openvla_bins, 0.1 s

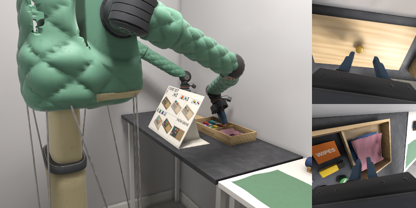R 402 107 1646, 26 91 -32, 36 -39 -84, 16. L 210 8 2045, 0 98 21, 33 20 -92, 54. Base. Camera 537, -1 -98 -21

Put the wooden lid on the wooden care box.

128 128 128 128 128 128 37 128 130 132 128 123 126 125 128 128 128
